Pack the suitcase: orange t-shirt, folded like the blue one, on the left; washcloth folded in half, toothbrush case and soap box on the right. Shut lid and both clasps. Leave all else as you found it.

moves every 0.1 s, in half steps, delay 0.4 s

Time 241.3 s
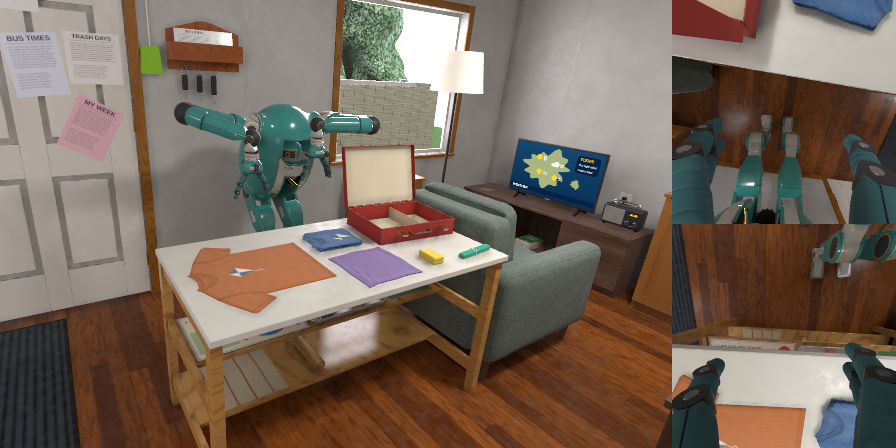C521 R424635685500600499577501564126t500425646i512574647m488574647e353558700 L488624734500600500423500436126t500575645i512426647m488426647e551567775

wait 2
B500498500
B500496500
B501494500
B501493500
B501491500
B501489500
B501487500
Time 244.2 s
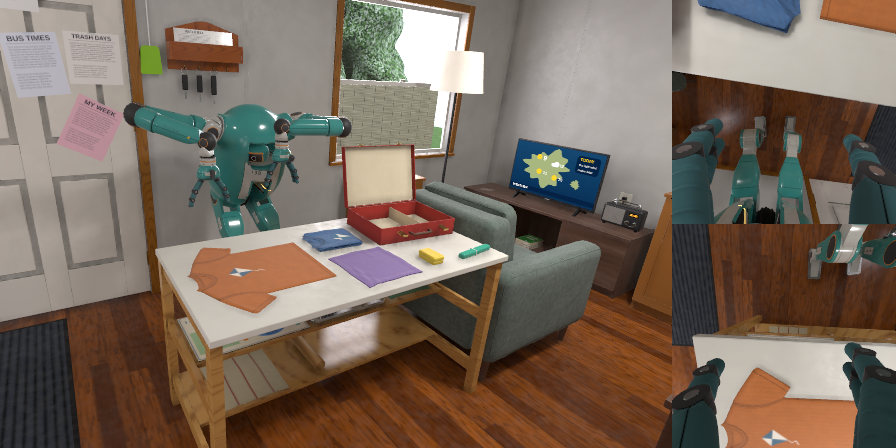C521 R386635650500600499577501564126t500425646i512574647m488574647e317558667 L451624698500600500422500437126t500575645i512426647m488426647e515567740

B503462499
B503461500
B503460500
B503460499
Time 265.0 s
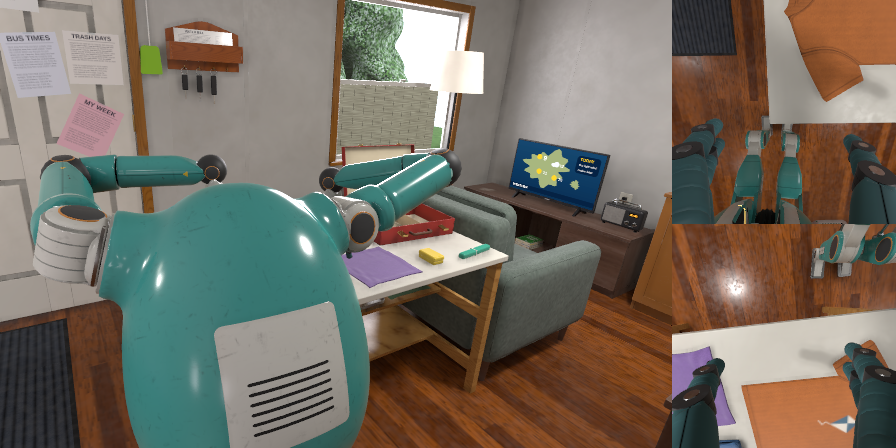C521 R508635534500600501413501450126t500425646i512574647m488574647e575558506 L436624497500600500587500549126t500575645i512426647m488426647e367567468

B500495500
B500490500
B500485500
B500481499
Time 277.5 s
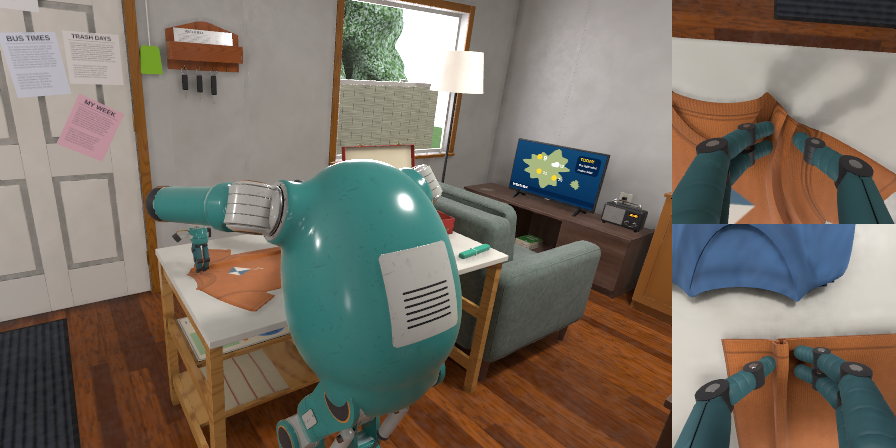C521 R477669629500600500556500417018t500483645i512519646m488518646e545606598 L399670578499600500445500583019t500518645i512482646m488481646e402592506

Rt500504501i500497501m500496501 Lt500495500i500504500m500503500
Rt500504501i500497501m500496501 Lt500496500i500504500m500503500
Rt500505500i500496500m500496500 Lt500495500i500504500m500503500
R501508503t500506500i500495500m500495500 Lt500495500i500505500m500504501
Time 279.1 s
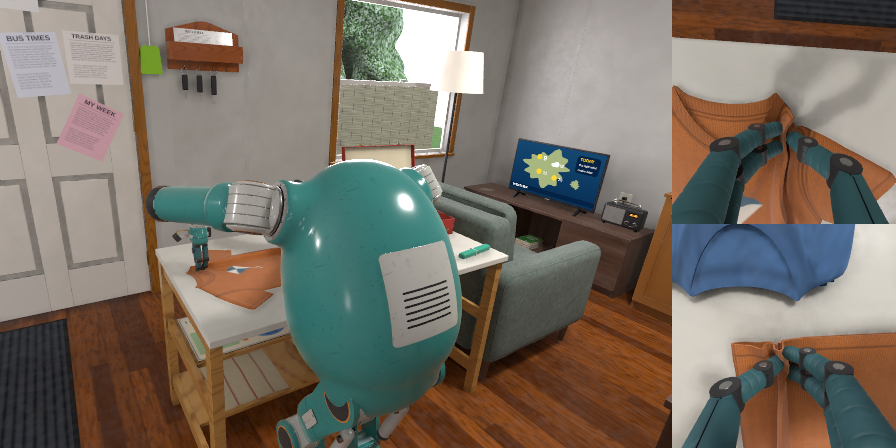C521 R477669629500600500556500417000t500492646i512506647m488507647e545606598 L399670578499600500445500583002t500511646i512491647m488492647e402592506

R502508501 L500508500t500476486
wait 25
R502502501 L498500499502500501500
R501494503500500500500 L498492499
R499484502501500503500 L497484501502500501500
R499474502503500503500 L499476502504498501500
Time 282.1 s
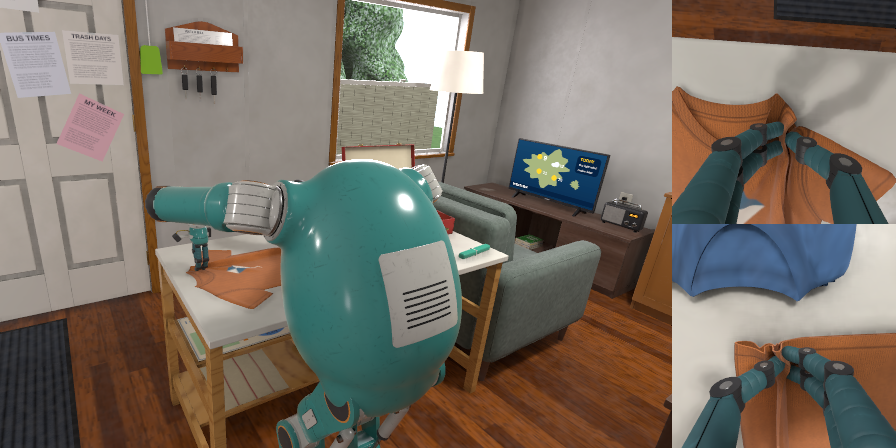C521 R477669629500600500556501417000t500493645i512505646m488506646e545606598 L399670578499600500445500583000t500510646i512492646m488493646e402592506

R499470502504500501500 L500470500504498501500
R499470502504500501500 L497468501504500501500
R499468502503500503500 L497468501503500503500
R499466502505500504500 L497466501505500504500
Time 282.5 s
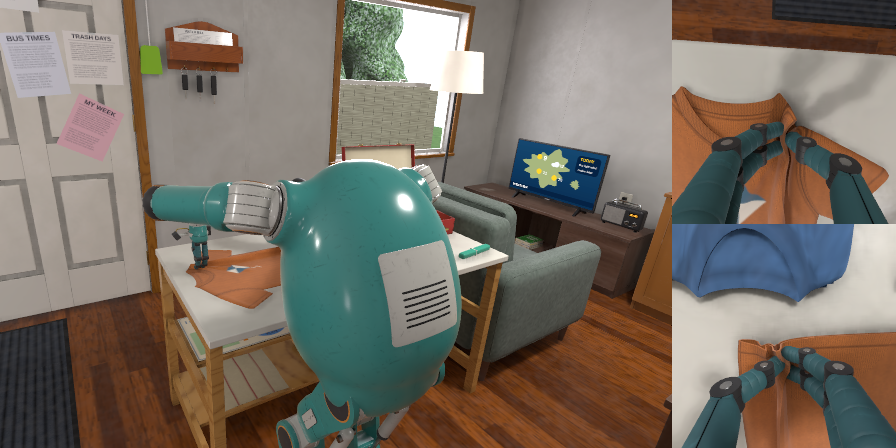C521 R477667629498600501556502417000t500493645i512505646m488506646e546606598 L399668578499600501445498583000t500510645i512493646m488493646e401591505

R501464504506500502500 L499462502506500502500
R499462504504500501500 L497462501504500501500
R497462503503500503500 L499462502503500503500
R499462504505500504500 L497462503505500504500
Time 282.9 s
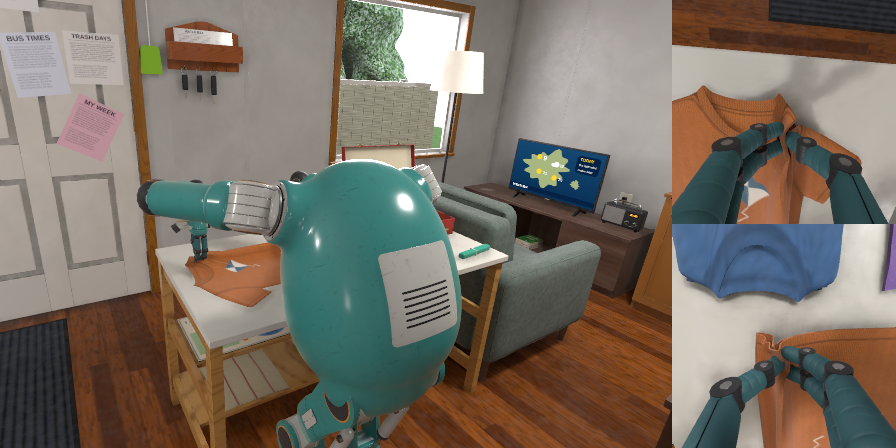C521 R477660630497600504556505417000t500493645i512505646m488506646e548603600 L399660578496600504444494583000t500510645i512493646m488493646e399587503

R501464503505500504500 L497464501506500502500
R499464502503500503500 L497464501504500501500
R499466502504500501500 L497464501503500503500
R499468502504500501500 L499468502503500503500
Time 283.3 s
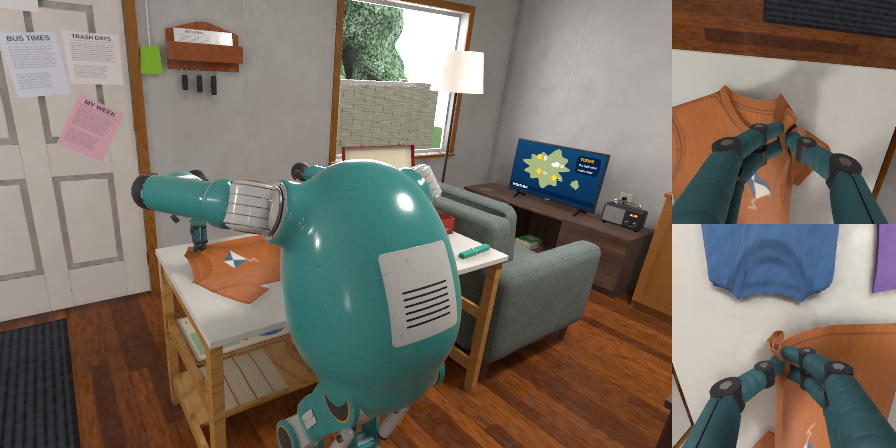C521 R477651631494600508556510418000t500493645i512505646m488506646e550600601 L398652579494599508444490583000t500510645i512493646m488493646e397582501

R499472502503500503500 L499472502504500501500
R499476502503500503500 L497474501504500501500
R499480502 L500478500
R499484502502500501500 L500484500502500501500
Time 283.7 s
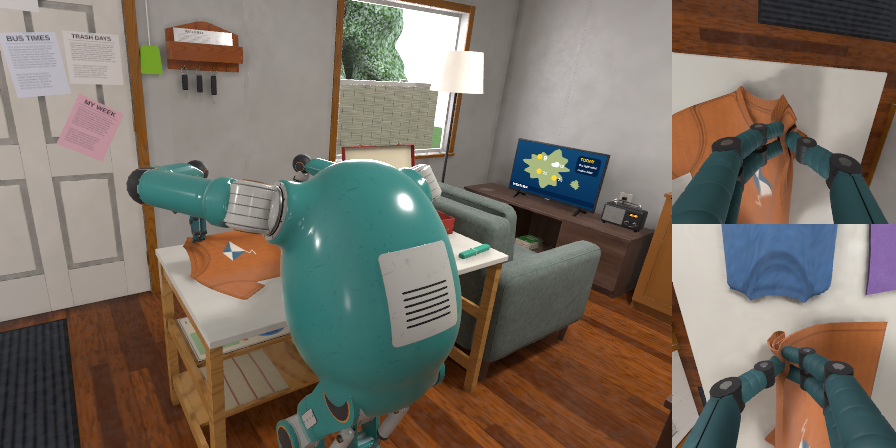C521 R476643631492599511556514418000t500493645i512505646m488506646e551597602 L398644579492599512445486582000t500510645i512493646m488493646e396578499

R499490502 L499492502
hold
L500500500
hold
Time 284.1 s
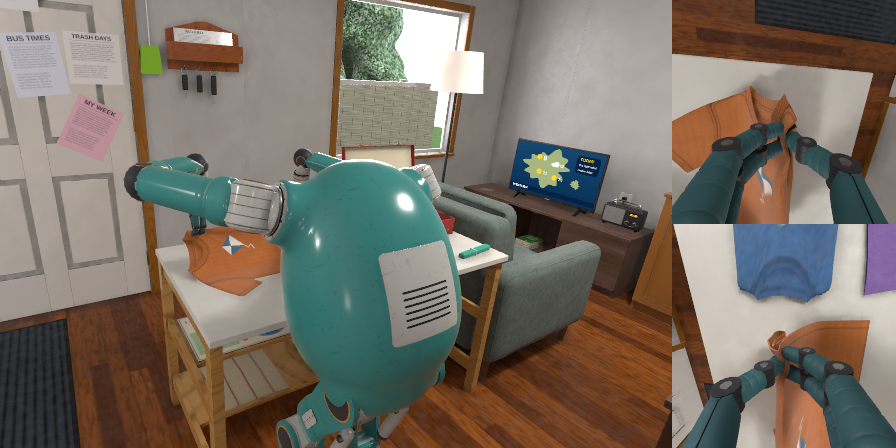C521 R476638632491599513555516418000t500493645i512505646m488506646e552594603 L398638580491599514445484582000t500510645i512493646m488493646e395576497

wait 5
R499494502502500501500 L497494501501500503500
R499486504504500501500 L497486503503500503500
R498478506505500504500 L497478503505500504500
R496476505505500504500 L496476505505500504500
R496474507505502504500 L496474507505500504500
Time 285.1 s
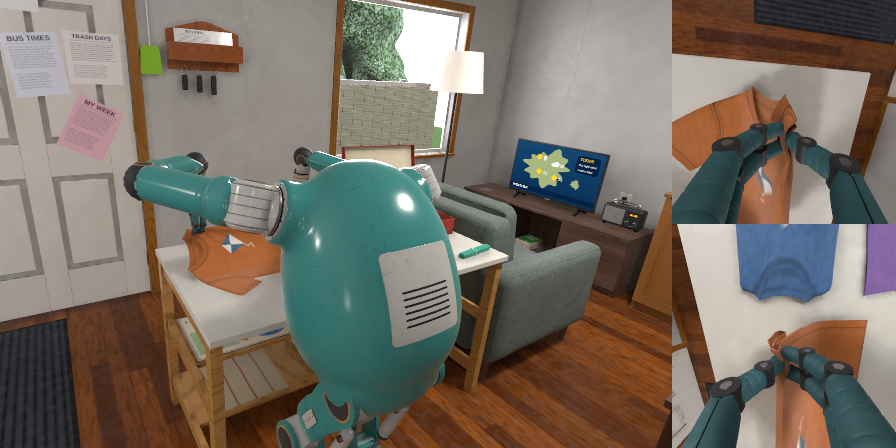C521 R476637632490599514555517418000t500493645i512505646m488506646e552594603 L397637580491599514445483582000t500510645i512493646m488493646e395575497

R496472507505502504500 L496472507505500504500
R495468509505500504500 L496468507505500504500
R495466509507500504500 L495466509507500504500
R495466509507500504500 L492464510507500504500
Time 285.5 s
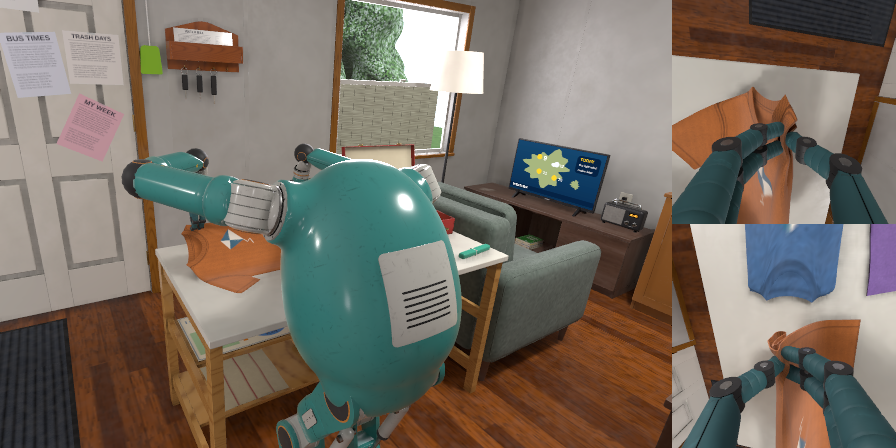C521 R475632633488598517555521419000t500493645i512505646m488506646e553592604 L396633581488598518445479581000t500510645i512493646m488493646e395573496

R494464511507500504500 L492464510507500504500
R494462513509500505500 L492462510507498504500
R492460512509500505500 L492460510509498505500
R492460512509500505500 L492458512508500507500
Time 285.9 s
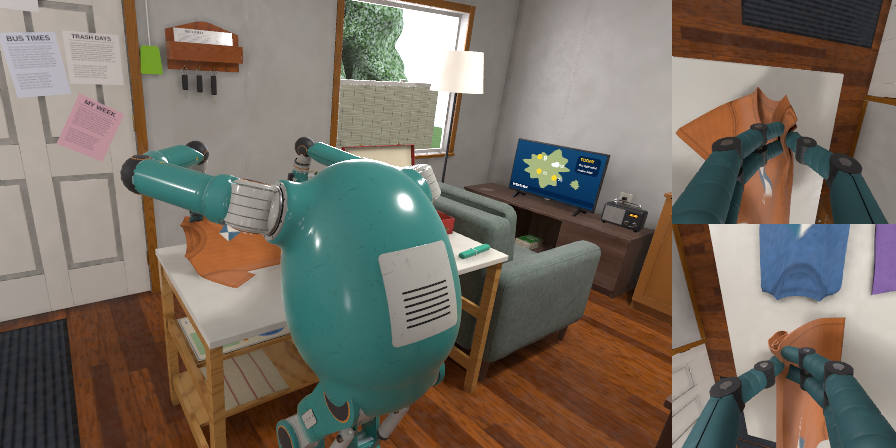C521 R474626635485597521554526420000t500493645i512505646m488506646e553589604 L395627583486597522446474580000t500510645i512493646m488493646e394570496

R492458512509500505500 L492460512508500507500
R491460514509500505500 L491460514509500505500
R491460514507500504500 L491458514509500505500
R491458514507500504500 L489458513506500506500
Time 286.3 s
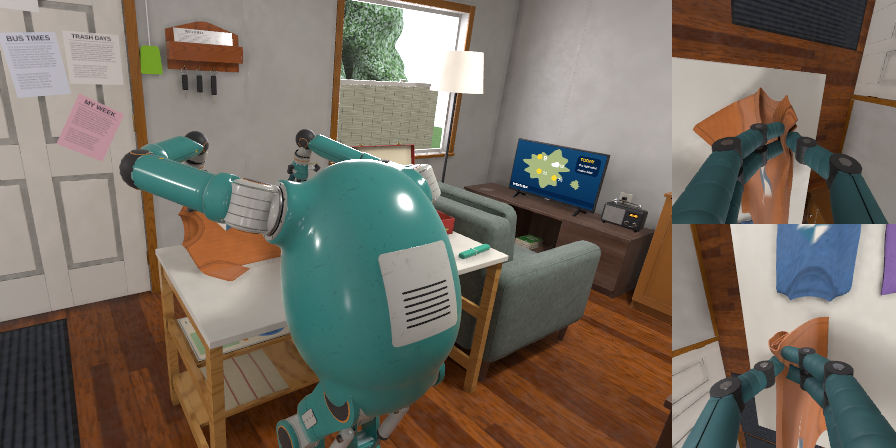C521 R473618637482595527553532421000t500493645i512505646m488506646e552586605 L394618585482595527446468578000t500510645i512493646m488493646e394567495

R490458516509500505500 L489458513506500506500
R490460516509500505500 L490460516507500504500
R490462516507500504500 L490462516507500504500
R488462515507500504500 L490462516507500504500
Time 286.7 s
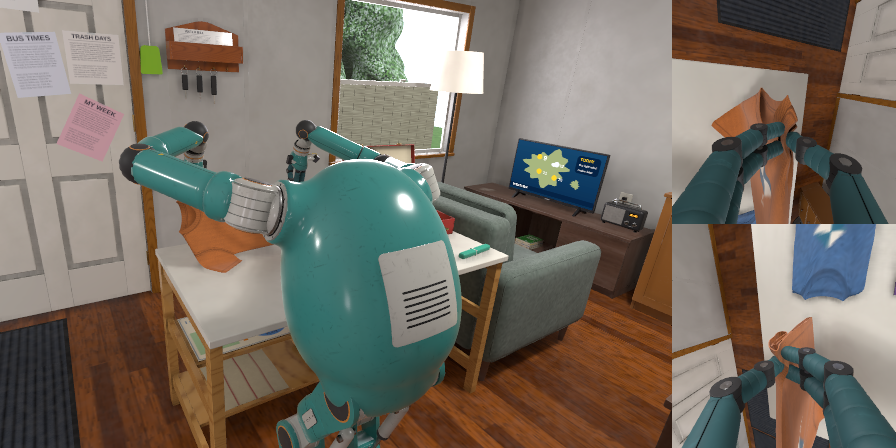C521 R471608640478592533551539424000t500493645i512505646m488506646e551582605 L392609588478592533448460576000t500510645i512493646m488493646e395564495

R490462516507500504500 L491462514507500504500
R490462516507500504500 L488462515507500504500
R490466516507500504500 L488464515507500504500
R488468515507502504500 L489468513507500504500
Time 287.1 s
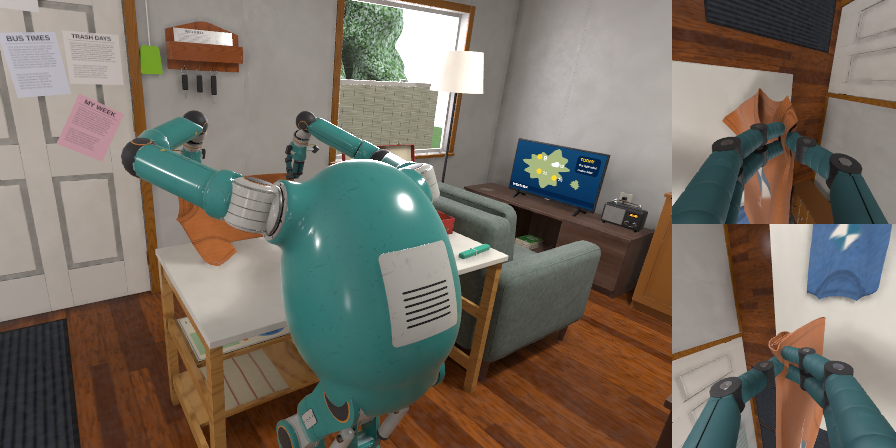C521 R468599644475589538550545426000t500493645i512505646m488506646e549577605 L389600592474589537450455574000t500510645i512493646m488493646e396561496

R489468513505502504500 L491468514507500504500
R492470512505500504500 L491470514505500504500
R494474513505500504500 L492474512505500504500
R494476513505500504500 L494476513505500504500
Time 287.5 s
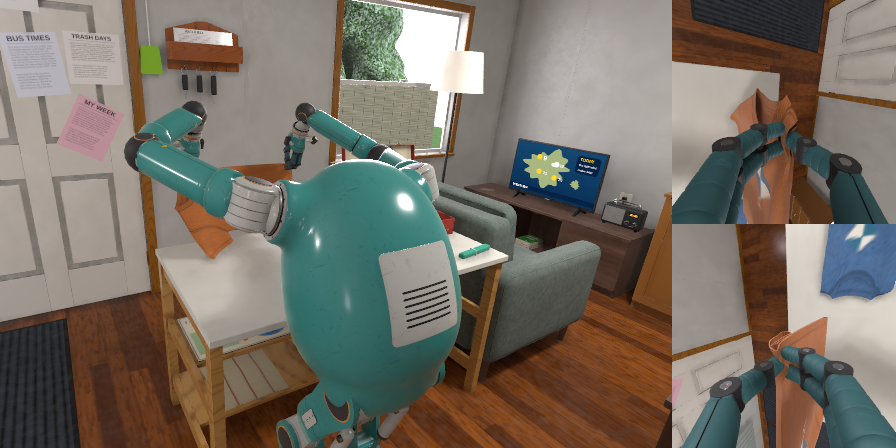C521 R466591647472586542548551429000t500493645i512505646m488506646e547573605 L387592595472586542451450571000t500510645i512493646m488493646e397558498

R492478510506500502500 L494476511505500504500
R494482511504500501500 L493480508
R495486509503500503500 L494486506504500501500
R497490503 L496492505
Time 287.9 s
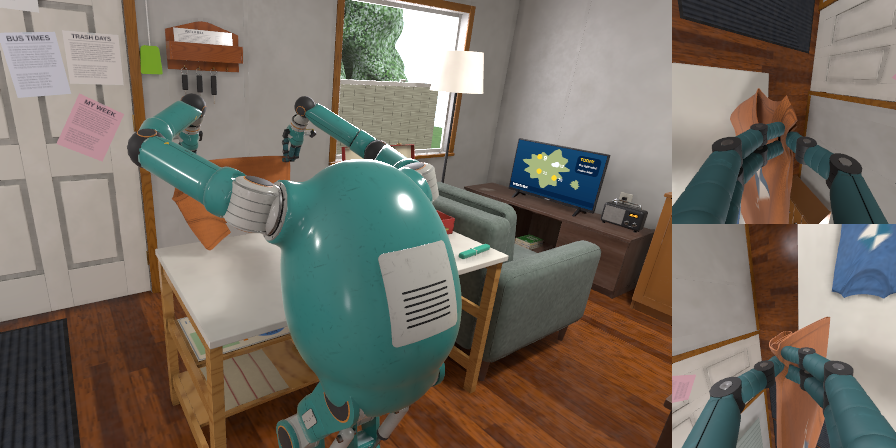C521 R464585650470584545546555430000t500493645i512505646m488506646e545570604 L385585598469584545453445569000t500510645i512493646m488493646e398556499

hold
hold
hold
hold
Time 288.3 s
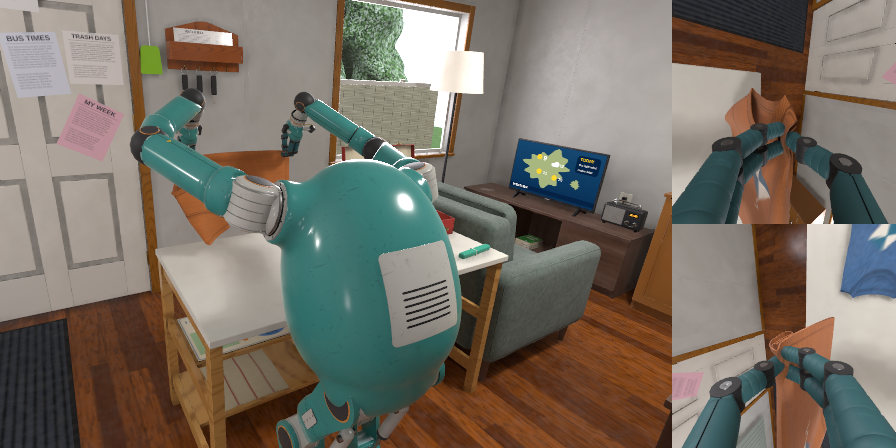C521 R463580652468582548545557432000t500493645i512505646m488506646e544568603 L384581600468582548454442568000t500510645i512493646m488493646e400554500

hold
hold
hold
hold
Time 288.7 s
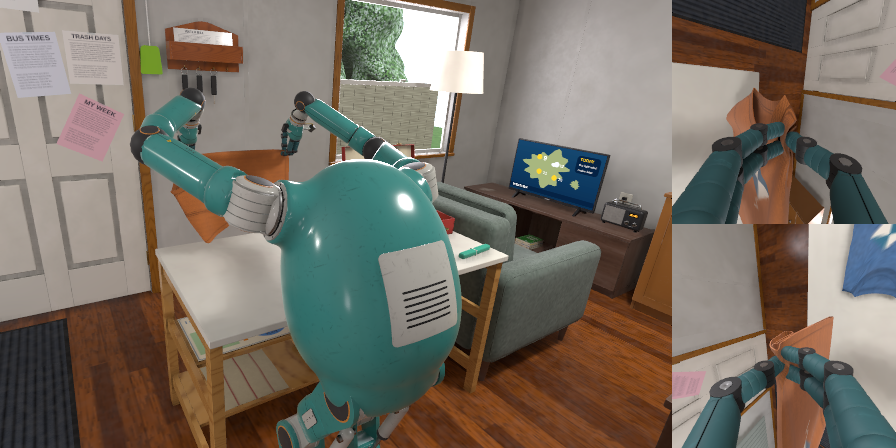C521 R462580652468582548545558432000t500493645i512505646m488506646e544568603 L383580600468581548454442567000t500510645i512493646m488493646e400554501

hold
hold
hold
hold
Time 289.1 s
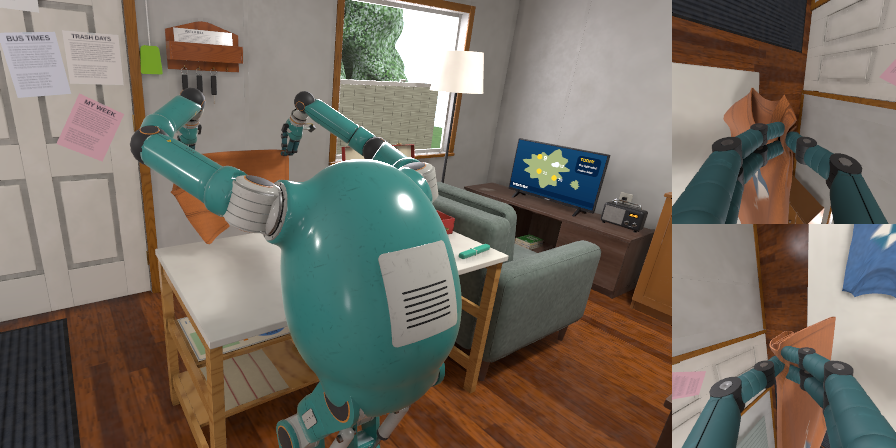C521 R462580652468582548545558432000t500493645i512505646m488506646e544568603 L383580600468581548454442567000t500510645i512493646m488493646e400554501

hold
hold
hold
R504508495498500499500 L504508493498500499500
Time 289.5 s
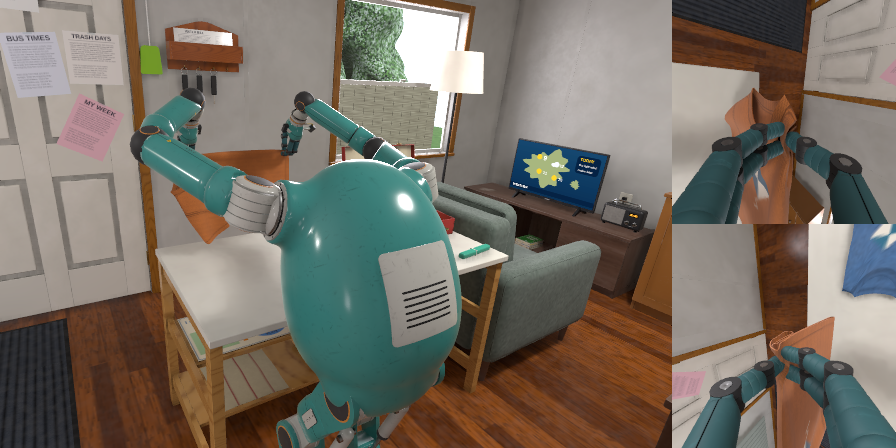C521 R462580652468582548545558432000t500493645i512505646m488506646e544568603 L383581600468582548454442567000t500510645i512493646m488493646e400554501

R508516488 L509516486e492500487
R512520485499500497500 L512520483498500499500e489502482
R515522482499500497500 L513520481498500499500e490502486
R515524482496500499500 L513524481496500499500
R513524479496500499500 L515526480
R516526478 L516528478499500497500
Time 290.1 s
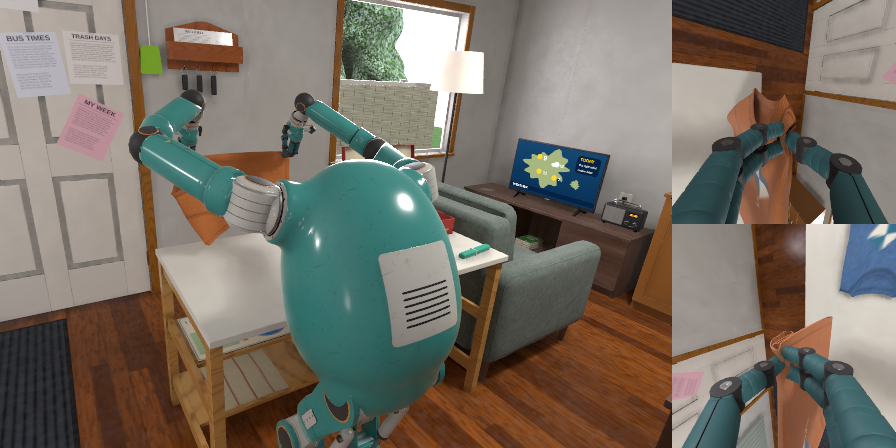C521 R463582651468582547545557432000t500493645i512505646m488506646e545569604 L384582599468582547454443568000t500510645i512493646m488493646e399554499

R516528478497500497500 L515528475497500497500
R517530476 L517528476
R517532474496500499500 L517532474496500499500
R520532473496500499500 L518532472
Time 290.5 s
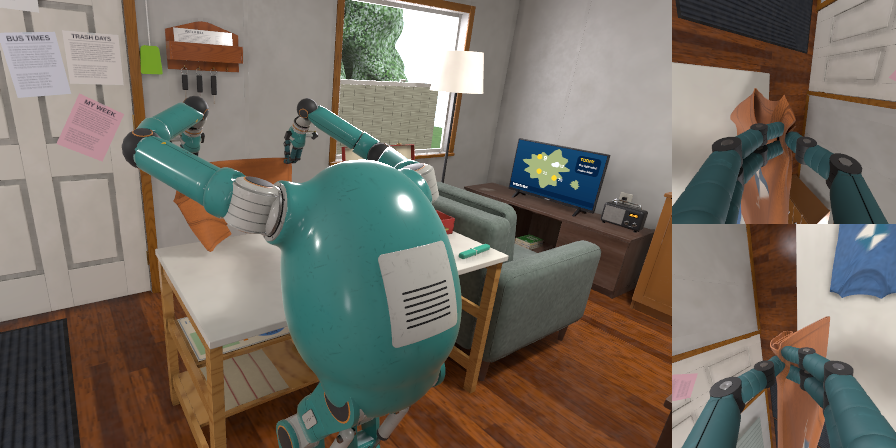C521 R466587647469583546546555431000t500493645i512505646m488506646e549573605 L388587595468583546454444569000t500510645i512493646m488493646e396556495

R520532473497498497500 L519532470497500497500
R519534470 L519534470
R520536471496500499500 L519534470497500497500
R521536469494502498500 L521536469
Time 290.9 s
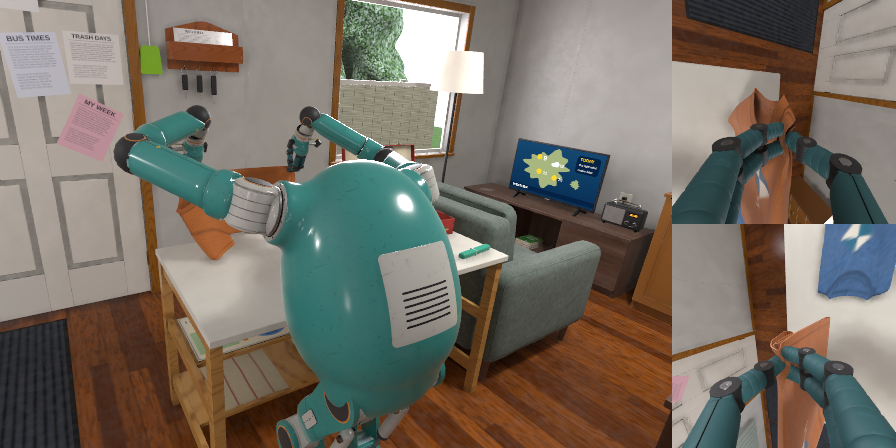C521 R470595641470585544547553430000t500493645i512505646m488506646e555578606 L392595589469584544453446570000t500510645i512493646m488493646e393558490

R521536469 L521538469496500499500
R522536467497500497500e526512498 L522538467494500498500
R522538467 L522538467495500496500
R522538467497500497500 L522538467
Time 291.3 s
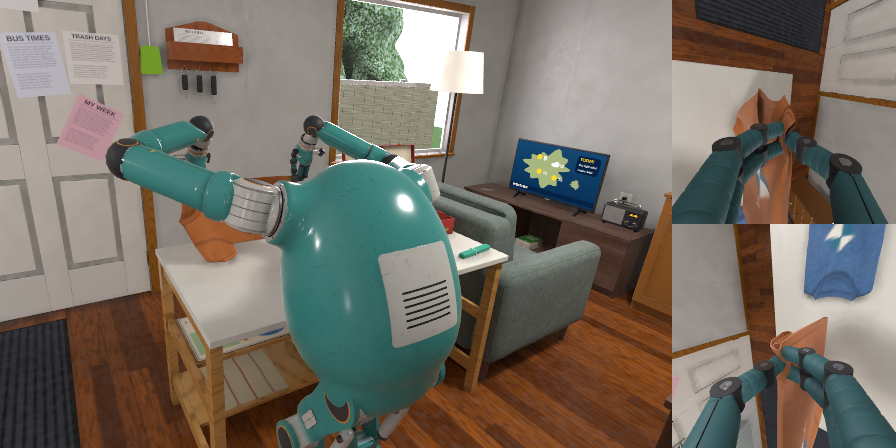C521 R474601635471586543548551429000t500493645i512505646m488506646e559582606 L395601583471586543452448571000t500510645i512493646m488493646e392560486

R524540468495500496500 L522540465497502497500
R524536466494500498500 L522540465497502497500
R524538466496500499500 L522540465496500499500
R522540465497500497500 L524540466494500498500
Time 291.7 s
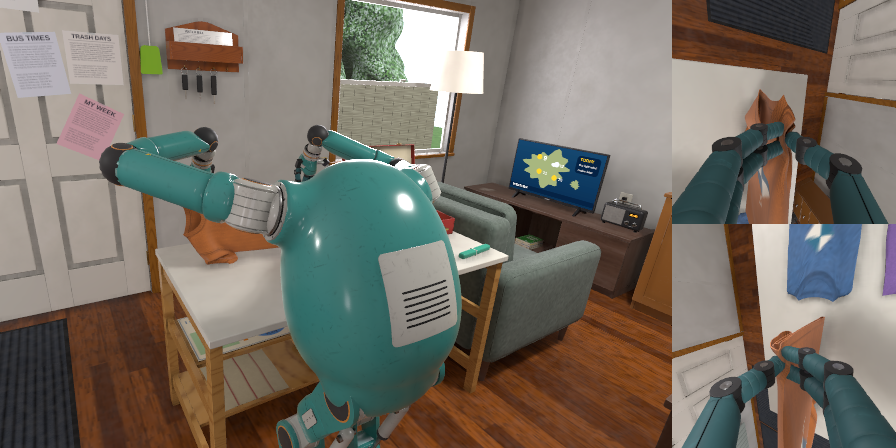C521 R479609628473587541549549428000t500493645i512505646m488506646e565585606 L400610576472587540451451572000t500510645i512493646m488493646e390562482

R522540465497500497500 L524540466495500496500
R524540466494500498500 L522540465497500497500
R524540466494500498500 L522540465497500497500e496506486
R522538465495500496500 L522540465495500496500
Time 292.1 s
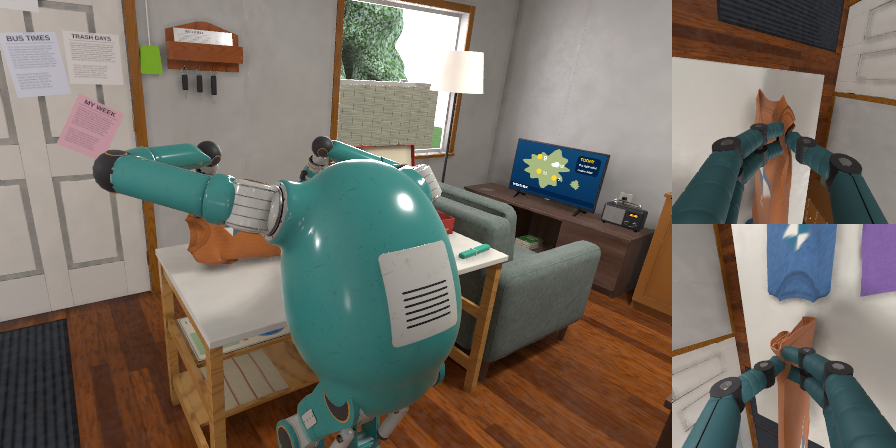C521 R484618620474589538550546426000t500493645i512505646m488506646e570590605 L405619568474588539451453573000t500510645i512493646m488493646e388565478

R522538465495500496500 L522538467495500496500
R522538465495500496500 L522538467494500498500
R524540466495500496500 L522540465494500498500
R524538468495500496500 L522538465495500496500
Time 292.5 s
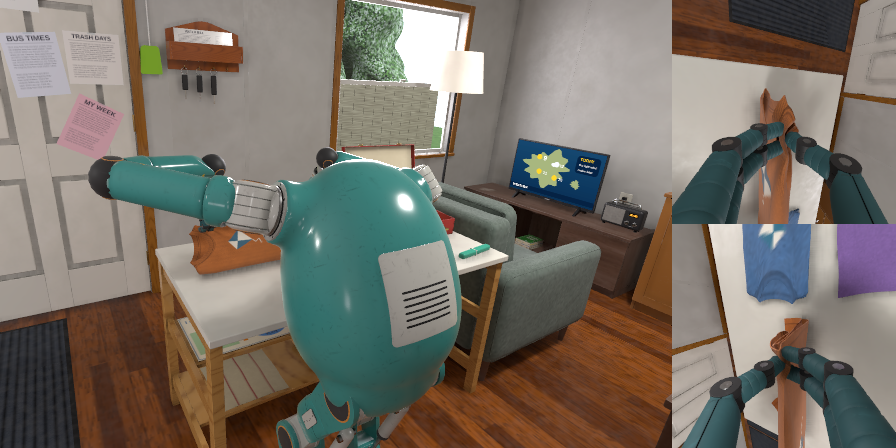C521 R489627613476590536550543425000t500493645i512505646m488506646e575594604 L411628560476590536450457575000t500510645i512493646m488493646e388568475

R521538469495500496500 L522538467495500496500
R519538469494500498500 L521538469495500496500
R522536467494500498500 L522538467495500496500
R521534469497500497500 L521536469495500496500
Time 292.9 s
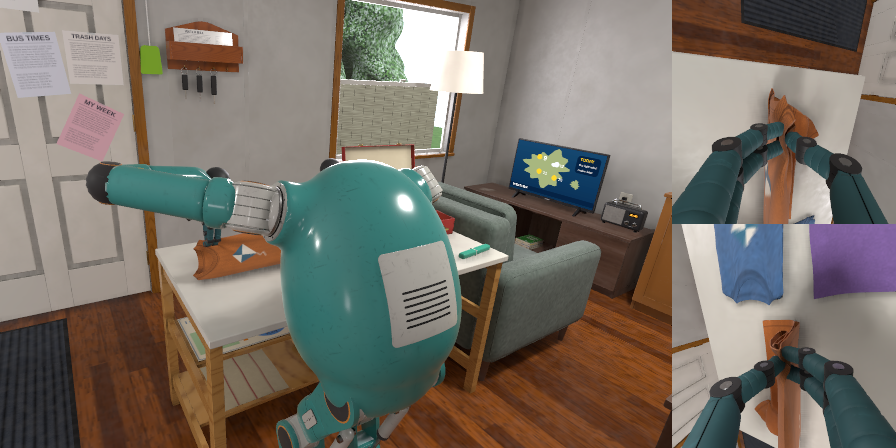C521 R495636605478592532552539424000t500493645i512505646m488506646e578598602 L416636553477592533449460576000t500510645i512493646m488493646e387571473

R520534471497500497500 L519536470495500496500
R519536470495500496500 L519536470e501510498
R518534472495500496500 L519534470496500499500e501510498
R518532472494500498500 L518532472494500498500
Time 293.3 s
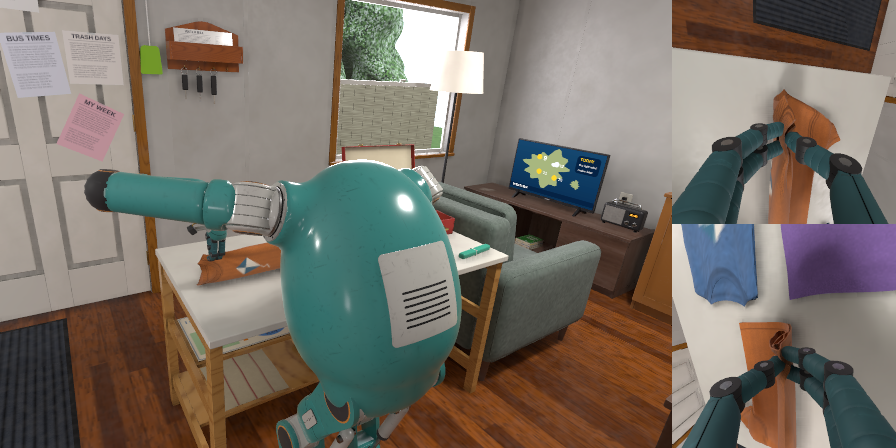C521 R499644598480594529552535422000t500493645i512505646m488506646e582602601 L421645545480594529448465578000t500510645i512493646m488493646e387575471

R517530474496500499500 L517532474495500496500
R517532474497500497500 L517530476497500497500
R517528476497500497500 L517528476
R516526478496500499500 L516528478496500499500
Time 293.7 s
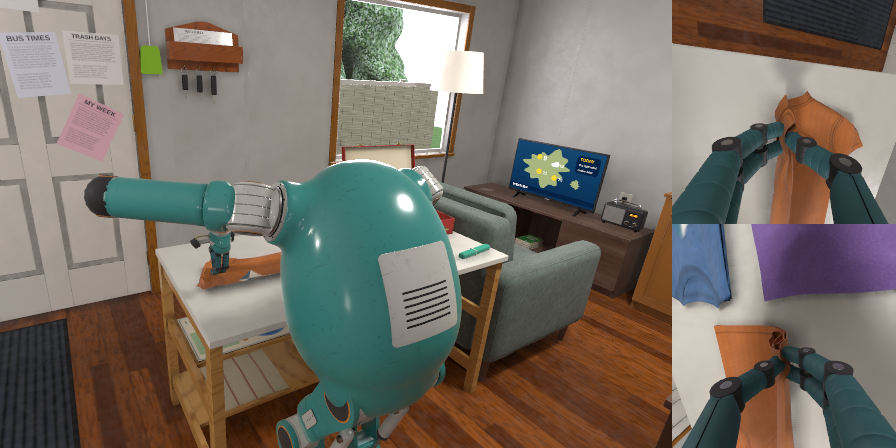C521 R504652592483595526553531421000t500493645i512505646m488506646e584606599 L425653539482595526447468579000t500510645i512493646m488493646e387578470

R513526479496500499500 L513526479
R513526481 L511524480499500497500
R513524481498500499500 L511524480499500497500
R512520483 L512522483
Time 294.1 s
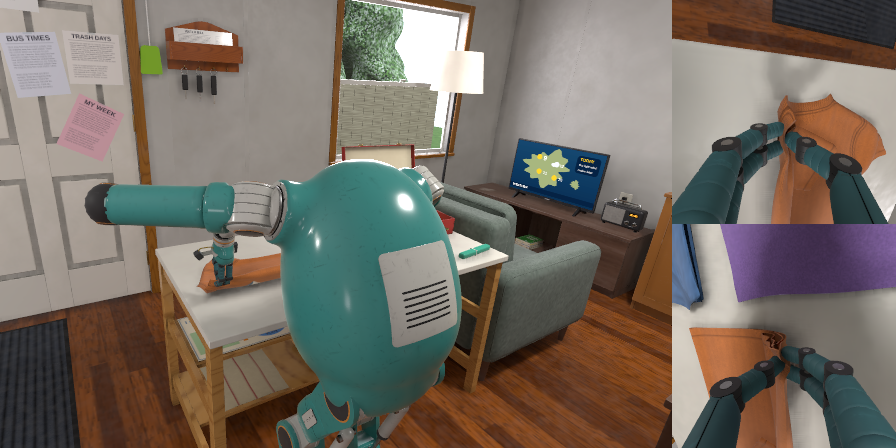C521 R507659586484596524554528421000t500493645i512505646m488506646e587609597 L429659533484596524447471579000t500510645i512493646m488493646e387582469

R509516486499500497500 L511518487498500499500
R505510491 L505510491
R503504499
L500500500
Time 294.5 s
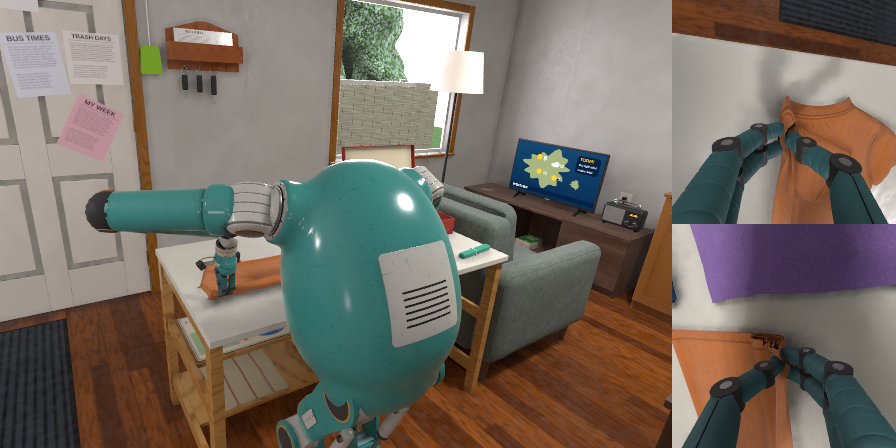C521 R510665581485596522554526420000t500493645i512505646m488506646e589612595 L432665529485596522446473580000t500510645i512493646m488493646e387586469

hold
Rt500524486i500483491m500482491 Lt500477487i500518491m500517491
R500500500498500499500t500515491i500491494m500490494 L500500500498500499500t500485491i500510494m500510494
Rt500496498i500507499m500506499 L501500498496500499500t500502498i500495499m500495499
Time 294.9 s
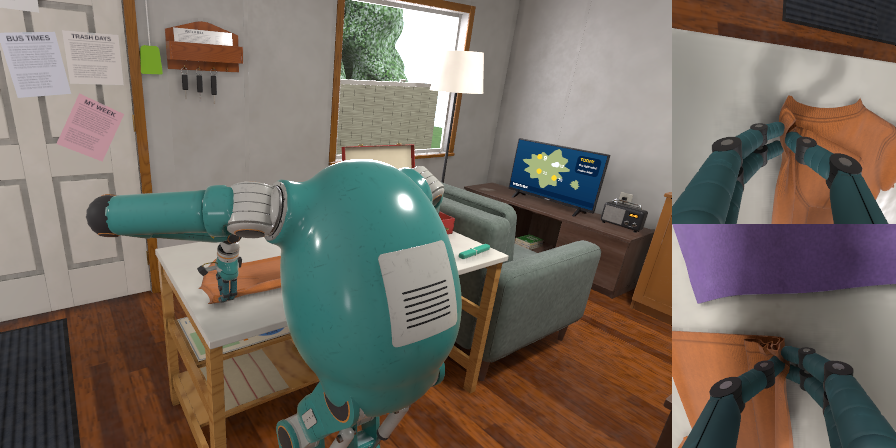C521 R512667580486597521554525420000t500493645i512505646m488506646e589613594 L433667527485597521446474580000t500510645i512493646m488493646e387588468

R500500500496500499500t500484500i500517500m500516500 L501500498497500497500t500514500i500485500m500484500
R501500498t500481501i500519501m500518501 L501500496497500497500t500516501i500483501m500483501
R501500496496500499500t500484501m500515501 L504500495497500497500t500515501i500486501m500486501
R504500495497500497500t500493500i500507500m500507500 L504500495497500497500t500506500i500494500m500494500
R504498495497500497500t500499500i500502500m500502500 L504500495495500496500t500501500m500498500
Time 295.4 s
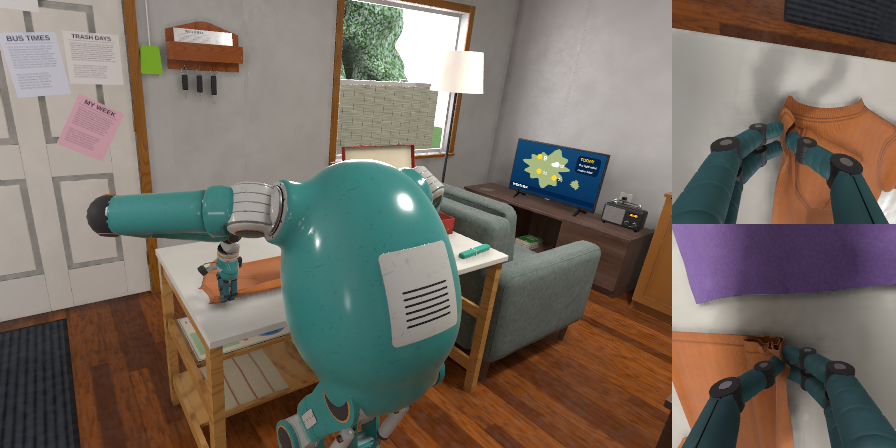C521 R512667580486597520554524420000t500493645i512506645m488507646e589613594 L433668527486597520446475580001t500510645i512492646m488492646e387588469

R503498492494500498500 L504500495
R505498491493500496500m500499500 L507498492495500496500
R507498492493500496500 L508498490491500495500e499490508
R508494490493500496500i500499500 L508494490491500495500
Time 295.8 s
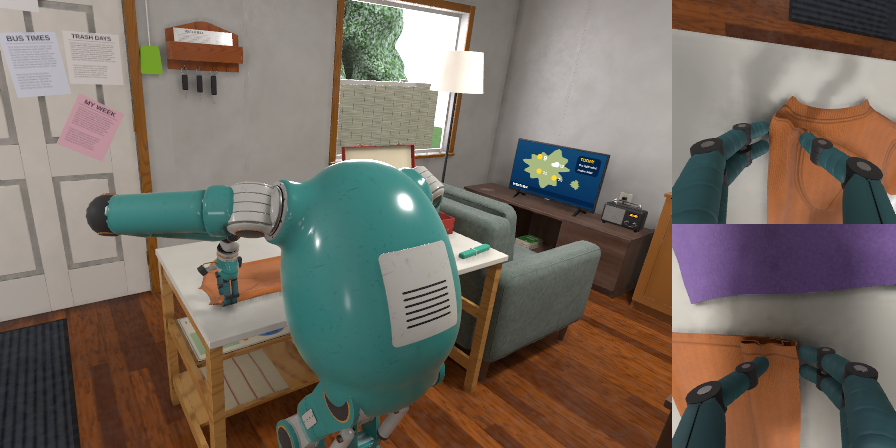C521 R512667579488598518555522419033t500474645i512524646m488524646e589613594 L434668526488598518445479581033t500526645i512476647m488476646e387587468

R508490488491500495500 L508490488491500495500
R505486491491500495500 L505486491493500496500
R504484495493500496500 L504484495493500496500
R503478497495500496500 L501478496495500496500
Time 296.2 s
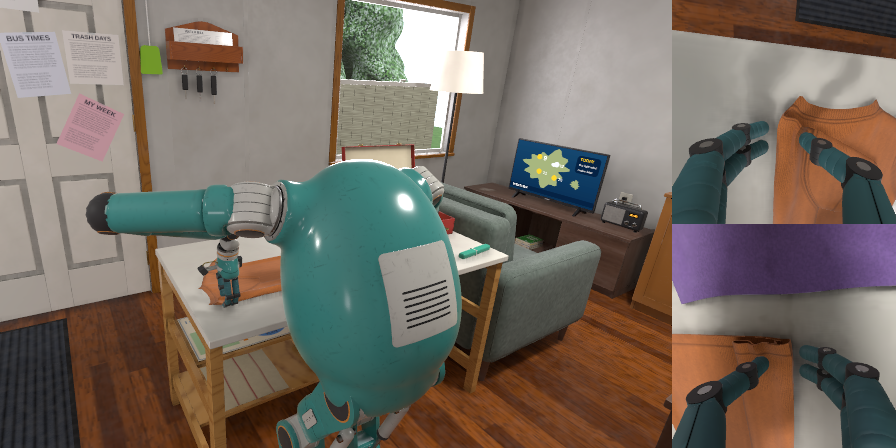C521 R513667577491599513555516418032t500475645i512525646m488524646e589612594 L435667524491599513445484582032t500525645i512476646m488476646e387586469

R501472496497500497500 L501470496497500497500
R501466498497500497500 L501466498495500496500
R500466500497500497500 L500466500
R500478500 L500478500
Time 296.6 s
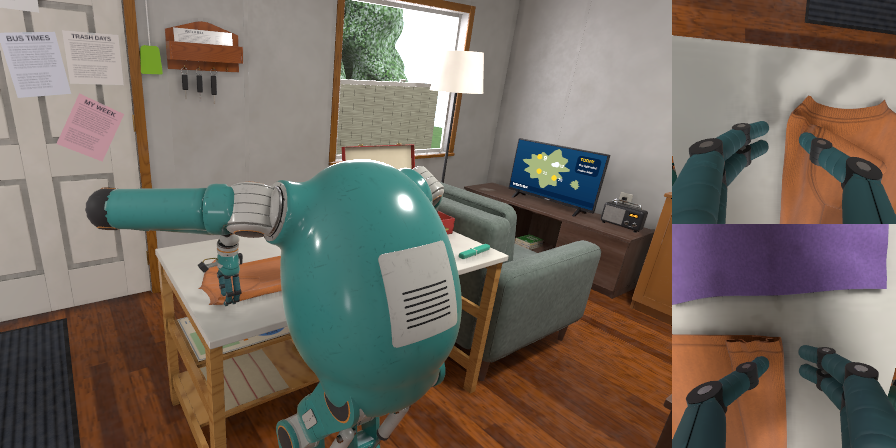C521 R515664575494600507556509417032t500475645i512524646m488524646e588611595 L437665522495600507444491583032t500525645i512476646m488476646e387584470

R500492500498500499500 L500494500498500499500
L500500500
hold
L501498503
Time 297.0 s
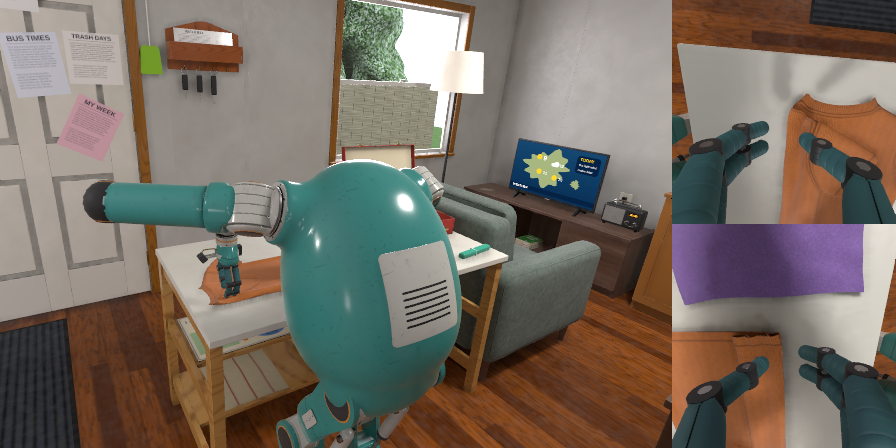C521 R515657574496600505556506417032t500475645i512524646m488524646e587607597 L437658521497600505444494583032t500525645i512476646m488476646e386579469

R496496507 L497494514
R488492515 L493488525
R483488524498500499500 L492482535
R480486527 L490480543498500499500
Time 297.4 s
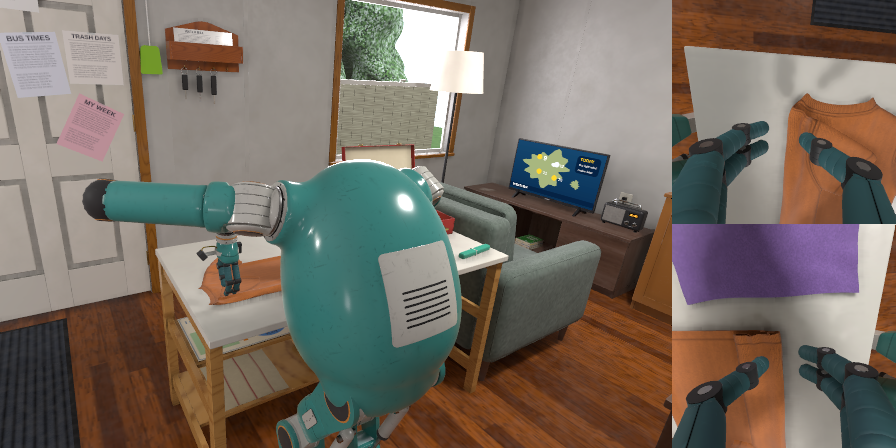C521 R515656574497600504556505417032t500475645i512524646m488524646e587607598 L437657521497600504444495583032t500525645i512476646m488476646e386579469

R480486529499500497500 L488478549e506486532
R478486533e479498506 L486478552498500499500
R475486536498500499500 L487478557499500497500
R474490538496500499500 L484482560499500497500
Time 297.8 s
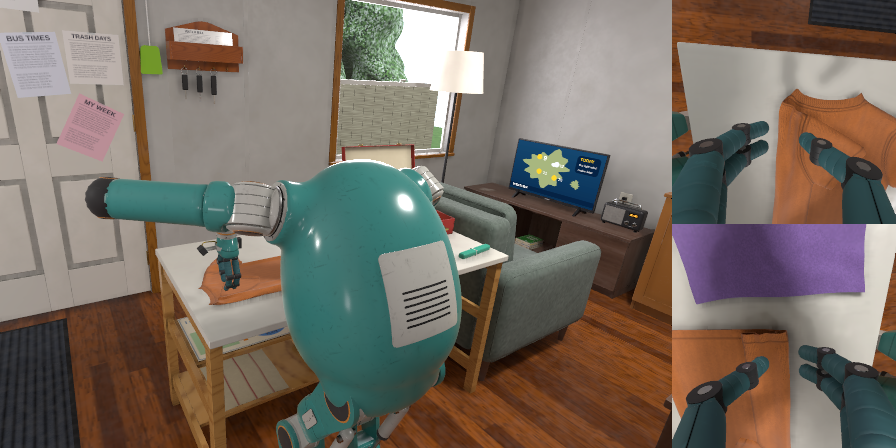C521 R513654577497600503556505417032t500475645i512524646m488524646e585606598 L436654526497600504444495583032t500525645i512476646m488476646e387578472

R471490541 L482484566498500499500
R471492541499500497500 L481488568498500499500
R471496543 L479492569498500499500
R471500543 L479498569
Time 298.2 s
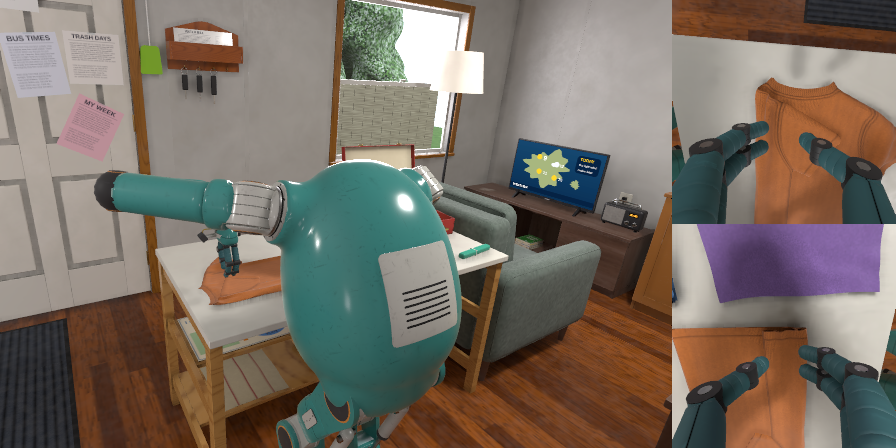C521 R508651584498600502556503417032t500475645i512524646m488524646e581605600 L433649538499600502444497583032t500525645i512476646m488476646e388576479

R471502543500500500500 L479502569
R472504545 L477504568e522502548
R471508543 L477508568
R471508543 L477512566
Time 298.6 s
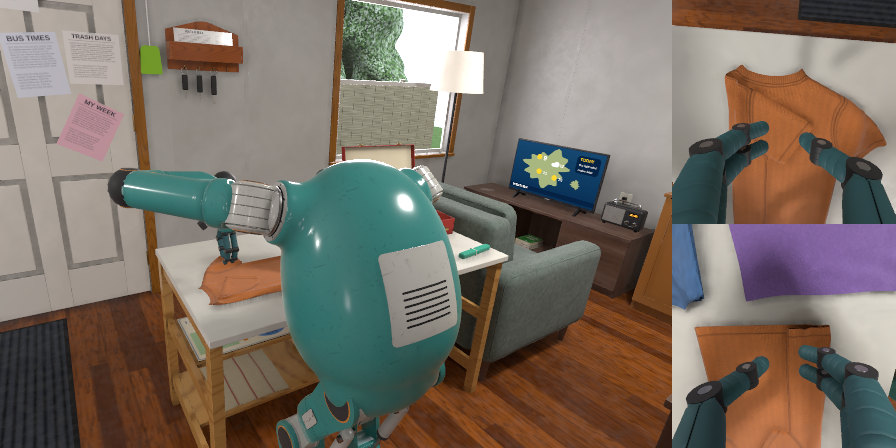C521 R502649593500600500556500417032t500475645i512524646m488524646e575603601 L429647552500600500444500583032t500525645i512476646m488476646e391577488

R474510540 L476516564
R474512538 L477518562
R475514536 L479520556
R478516535 L480520552
